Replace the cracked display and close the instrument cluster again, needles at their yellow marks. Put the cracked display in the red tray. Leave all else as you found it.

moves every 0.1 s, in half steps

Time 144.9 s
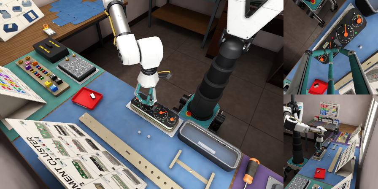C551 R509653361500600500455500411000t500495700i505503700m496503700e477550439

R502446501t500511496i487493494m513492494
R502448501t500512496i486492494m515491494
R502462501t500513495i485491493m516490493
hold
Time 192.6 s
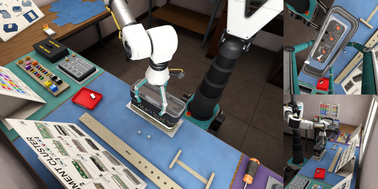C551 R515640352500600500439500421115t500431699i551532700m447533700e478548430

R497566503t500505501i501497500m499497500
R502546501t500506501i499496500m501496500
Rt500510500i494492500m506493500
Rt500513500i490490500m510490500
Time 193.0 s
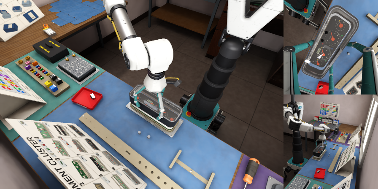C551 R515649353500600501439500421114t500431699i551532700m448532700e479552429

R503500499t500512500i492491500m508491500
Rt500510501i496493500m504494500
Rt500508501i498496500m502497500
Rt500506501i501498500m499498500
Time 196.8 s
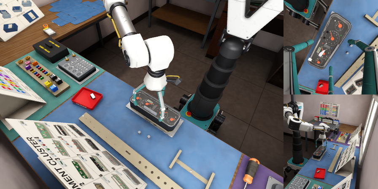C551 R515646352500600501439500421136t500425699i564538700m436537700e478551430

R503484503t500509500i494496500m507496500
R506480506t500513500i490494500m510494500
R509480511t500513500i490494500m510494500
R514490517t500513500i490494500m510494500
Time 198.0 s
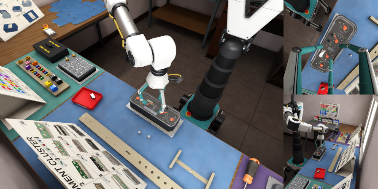C551 R517650356500600500439500421061t500463699i532519699m468518699e478552432

Rt500502500i498499500m502499500
Rt500496501i505503501m495503501
Rt500492502i509505502
hold
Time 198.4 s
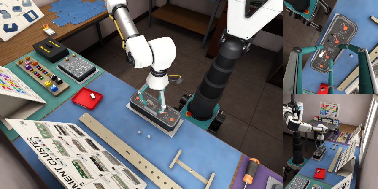C551 R517650356500600500439500421062t500462699i532519699m468519699e478552432

hold
R502500501
R502506501
R502514501
R503522499
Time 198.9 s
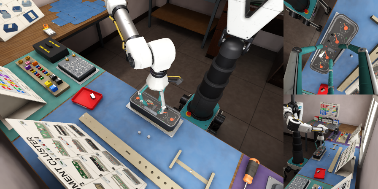C551 R517651356500600500439500421064t500461699i533519699m467519699e478553432

R503526499
R502534501
R502544501
R502552501i499500501m501500501
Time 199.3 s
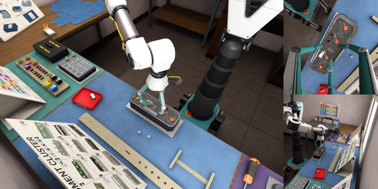C551 R517652356500600500439500421064t500461699i533518698m467518698e478553431

Rt500505500i494497500m507497500
R503552503t500511499i487493499m513494499
Rt500517498i479489497m521490497
R503548503t500522497i474486495m527486495
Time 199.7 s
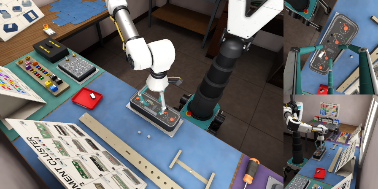C551 R518652356501600499439500420052t500464697i530519697m477513696e479554431

R501534503t500521497i475485495
R497518503t500512500i486489499m503498500
R492500498t500504503i505502503m491506504
R491486495t500496505i518510506m481511506
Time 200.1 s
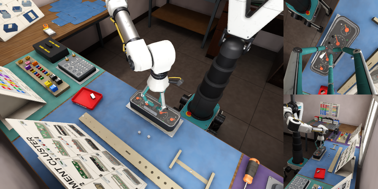C551 R519652356502600501439502421031t500469697i515509696m485509696e479554431

R494478498t500491504i520511504m479512504
R497474501t500490503i515509503m481511503
R503476503t500494501i508505501m491506501
R503484503499500502500t500500499m499501500
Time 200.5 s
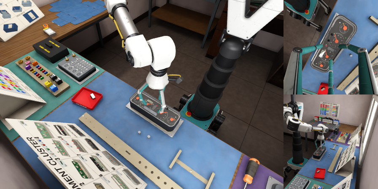C551 R517650356500600500439500421067t500460701i533519700m465521700e478553432

hold
hold
Rm501499500
hold
R500490494t500506500i495497500m504497500
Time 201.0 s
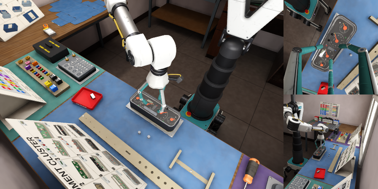C551 R517649356500600500439500421064t500462700i534520700m467519699e478552432

R491476481t500511500i490494500m509495500
R476466457t500512500i489494500m510494500
R455470428t500505500i495497500m509495500
R439488406t500504500i496497500m504498500
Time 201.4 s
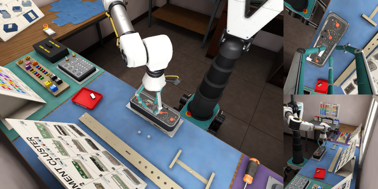C551 R512644348500600500439500421039t500474700i523514700m478513699e478551429

R430510395t500504499i495497499m503498499
R436540401t500511497i487492496m510494497
R449574421t500500501i499500500m501500500e525536439
R468592448t500497501i504502501
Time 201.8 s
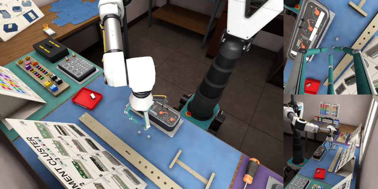C551 R501652333501600501439501421027t500479699i516510698m483510698e482554417

R481590473m495503502
R493568489
hold
R502514501
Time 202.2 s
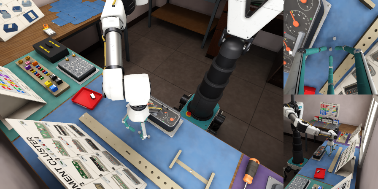C551 R499663330500600500439500421034t500477699i520512699m479512700e485560413

hold
hold
hold
R504508499t500502500i498499500m503498500
R504518499t500504500i496498500m505497500
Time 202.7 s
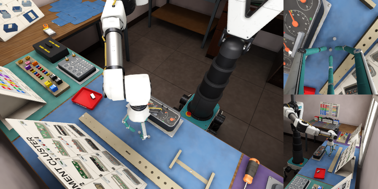C551 R499664330500600500439500421033t500477699i520511699m480512700e485560413

R504524499t500504500
R502520501t500504500i496498500m505497500
R502512501t500504500i496498500m505497500
Rt500504500i496498500m505497500
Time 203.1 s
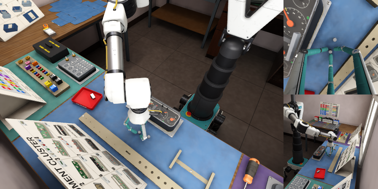C551 R500668330500600500439500421020t500483699i515509699m487508700e486562412

Rt500504500i496498500m505497500
Rt500504500i496498500m505497500
Rt500504500i496498500m505497500
Rt500501500i496498500m501499500
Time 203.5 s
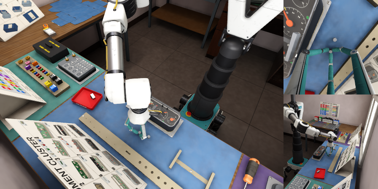C551 R500668330500600500439500421011t500487700i510506699m491505700e486562412

Ri500499500m502499499
Rt500505498i495497498m507496497
Rt500507498i494496498m509495497
R502496501t500506498i494496497m508495497
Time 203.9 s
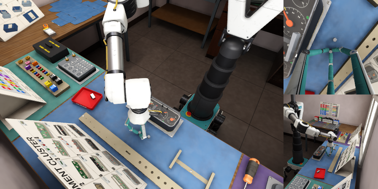C551 R500668330500600500439500421009t500488699i510506699m492505699e486562412

R502486501
R502470501i493496497m506495497
R504446501
R506424502
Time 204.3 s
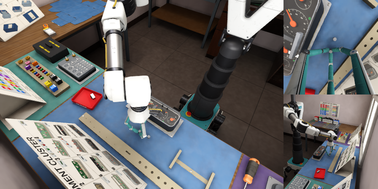C551 R500664330500600500439500421009t500488699i510506699m492505699e485561413

R512402508
R520392517
R542416540
R566450564
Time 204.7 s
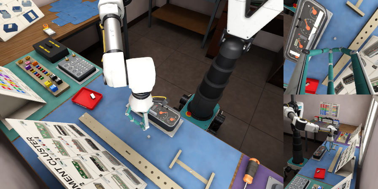C551 R502650332500600499439499421009t500488699i510506699m492504699e482553417

R585480583
R591492591e485492548
R592496589e487492542
R587500583
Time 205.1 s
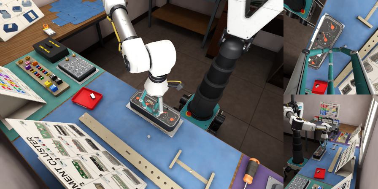C551 R517646347499600499439499421009t500488699i510506699m492504699e479551424

R569508567
R550516547
R530516526
hold
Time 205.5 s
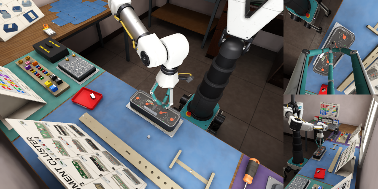C551 R526648356500600500439500421009t500488699i510506699m492504699e479552427

hold
hold
hold
R499502502
R499506504
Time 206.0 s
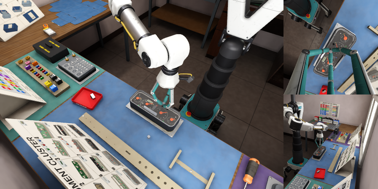C551 R527649356500600500439500421009t500488699i510506699m492504699e479552427

R499510504
R499510504
R501510503
R502508501
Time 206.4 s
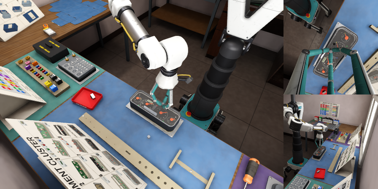C551 R526650357500600500439500421008t500488699i510506699m492504699e479553428

Ri494495498m506497498
hold
hold
Rt500504499i495496498m505498499
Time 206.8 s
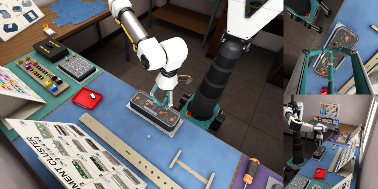C551 R526651357500600500439500421009t500488699i510506699m492504699e479554428

Rt500501500i498499500m502499500
Rt500499500i500501500m499500500
Rt500499500i501501500
Rt500498500i502501500m498501500
Rt500497500i502501500m498501500
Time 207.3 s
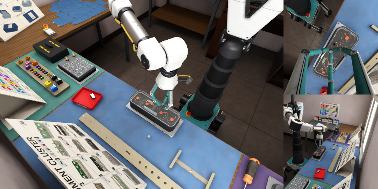C551 R526651357500600500439500421012t500486699i511507700m491505700e479554428

Rt500494500i505502500m494504500
Rt500491500i508504500m490506500
Ri507504500m491505500
hold
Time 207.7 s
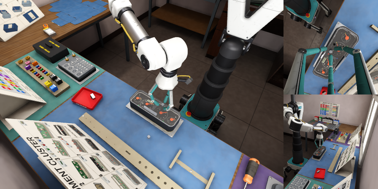C551 R526651357500600500439500421031t500477699i519511700m481511700e479554428

hold
hold
R502496501
R502482501
R500466494500498500500
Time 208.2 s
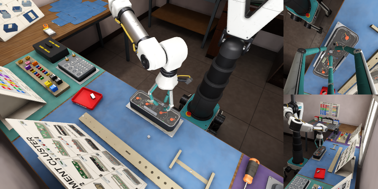C551 R526651357500600500439500421034t500476699i520512700m480512700e479553428

R489454469500490500500
R473456439500482500500
R457468407500470500500
R448484390500460500500
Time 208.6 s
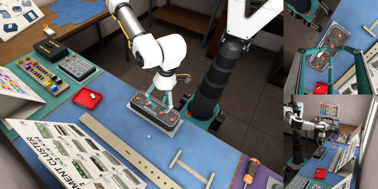C551 R522644349500600500446500416034t500476699i520512700m480512700e480551424

R446508383500454500500
R448534390499450502500
R459566410499452502500
R470588434497458501500
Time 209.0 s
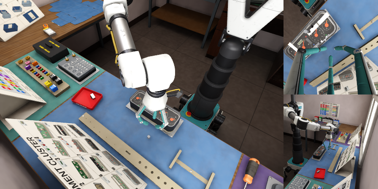C551 R513649330500600501471501404034t500476699i520512700m480512700e484553411

R483592461497468501500
R491578481497478501500
R498548493
hold
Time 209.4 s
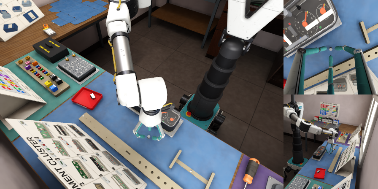C551 R510663325500600501486501401034t500476699i520512700m480512700e488561406

R502504501
hold
hold
hold
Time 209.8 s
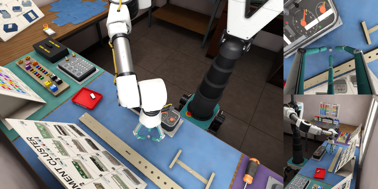C551 R510663325500600500486500401034t500476699i520512700m480512700e488561406

R504508501t500504500i496497500m505497500
R502518501
R502524501t500504500i496497500m505497500
R503520499t500504500i495498500m505497500
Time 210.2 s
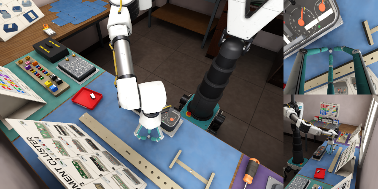C551 R510667325500600500486500401023t500481699i516509700m485509700e488562406

R504512499t500504500i495498500m505497500
Rt500504500i495498500m505497500
Rt500504500i496497500m505497500
Rt500504500i496497500m505497500
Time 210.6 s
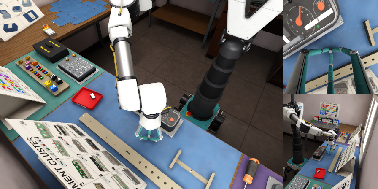C551 R510668325500600500486500401011t500486699i510506700m491505700e488563406

Rt500504500i496497500m505497500
Rt500501500i497499499m503498499
Rt500505498i492496496m508496496
hold
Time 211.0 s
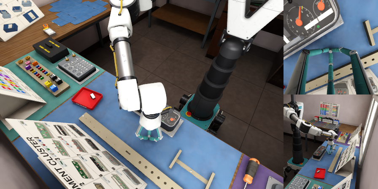C551 R510668325500600500486500401008t500487699i509505699m492504699e488563406

Ri494496497
R502496501
R502484501m506496498
R502466501
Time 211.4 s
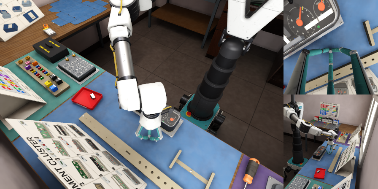C551 R510667325500600500486500401008t500487699i509505699m493504699e488563406

R505436504e487462509
R511412512
R524396530
R541394550
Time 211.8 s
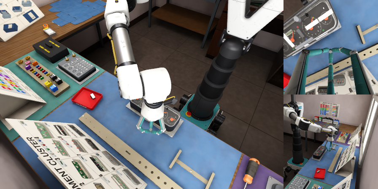C551 R512653328500600499486499401008t500487699i509505699m492504699e486556408

R559416575
R574444592
R583476603
R581498603
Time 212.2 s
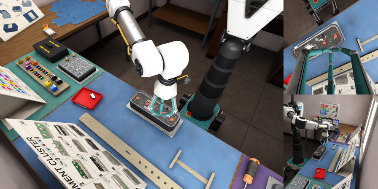C551 R522644340500600499486499401008t500487699i509505699m492504699e481550417

R566518583
R547530558
R528526532
R514514515
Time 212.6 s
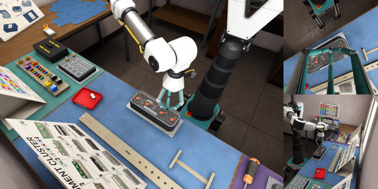C551 R532648352500600500486500401008t500487699i509505699m492504699e480552421

hold
hold
hold
hold
R500502500
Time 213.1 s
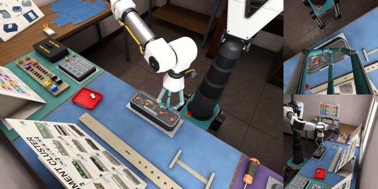C551 R532649353500600500486500401008t500487699i509505699m492504699e480553421

R498506499
R500510500
R501510498
R503508499
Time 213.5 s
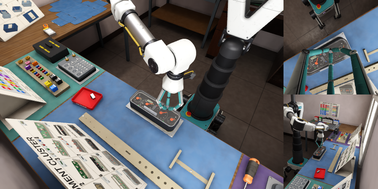C551 R531650353500600500486500401008t500487699i509505699m492504699e481553421

R503508499t500505498i495495498
hold
hold
hold
Rt500504499i496497499m504497499
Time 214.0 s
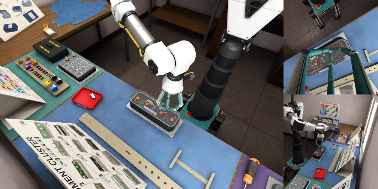C551 R531651352500600500486500401008t500487699i509504699m493504699e481554421

Rt500501500i498499500m501499500
Rt500499500i501500500m499500500
Rt500499500i501501500m499501500
Rt500498500i502501500m498501500
Rt500498500i502501500m498501500
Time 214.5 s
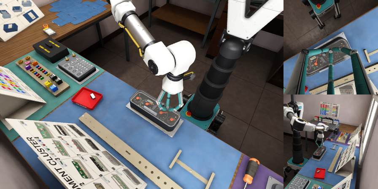C551 R531651352500600500486500401012t500485699i511506700m491505700e481554421

Rt500498500i503502500m497502500
Rm496503500
R504494501
R504478501m498501500
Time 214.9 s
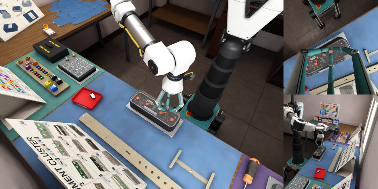C551 R531651352500600500486500401019t500483699i514507700m487508700e481554421

R502462501i500501500
R502464501
hold
hold
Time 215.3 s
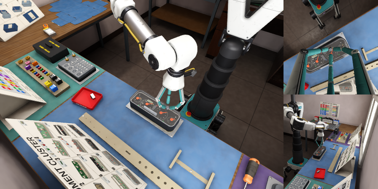C551 R531647352500600500486500401020t500483699i514508700m486508700e480552421

hold
hold
R504496501500508500500t500504500i495497500m505497500
R506494502500518500500
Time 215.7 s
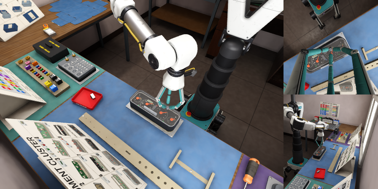C551 R531646353500600500484500401014t500486699i511507700m489507700e480552421

R506496502500528500500t500504501i495497500m505497500
R506498502500532500500t500504501i495497500m505497500e499496504
R504502501500532500500t500505500i495497500m505497500
R504504501500528500500t500506500i495497500m505497500
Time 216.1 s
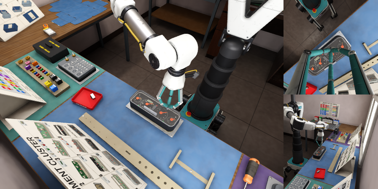C551 R532646353500600500467500406001t500492700i506503700m494503700e480551421

R502508501t500506500i496498500
R502510501t500502499i497498499m503498499
R502514501t500506497i492495496m509495496
R504516501i491495496
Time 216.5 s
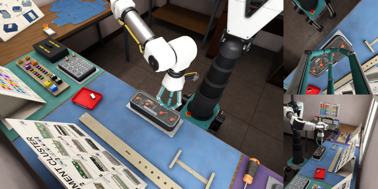C551 R532648353500600500462500408000t500494700i505502700m495502700e480552421

R504520501
R504526501
R503526503502500501500t500508498i488494496m513494496
R503522503m513494496
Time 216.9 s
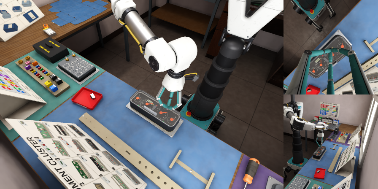C551 R532648352500600499461499408000t500494699i505502699m494502699e481553421

R503506503
R501492504
R493484510
R482482517500500500500t500508497
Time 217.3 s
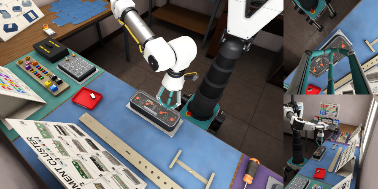C551 R531647353500600500461500408000t500495700i505502700m496502700e480552422

R476488524i488493495m512493495
R476498524t500510496i486492494m514492494
R483502516t500511496i485492493m515491493
Rt500512496i484491493m516491493
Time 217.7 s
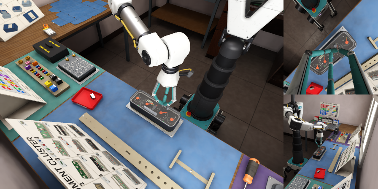C551 R527647357500600500461500408000t500495699i504502700m496502700e479551427

Rt500512495i483491492
Rt500508497i488493495m512493495
Rt500504498i492495497m508495497
Ri493495497m507496497
R504500501
R504504501
R504508501i493496497m507496497
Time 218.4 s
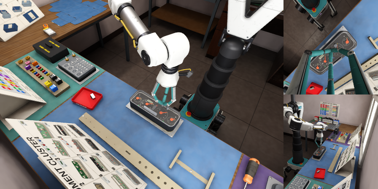C551 R527647357500600500461500408000t500494699i505502700m495502700e479551428

R502514501
R502518501
R502524501
R502524501t500505498
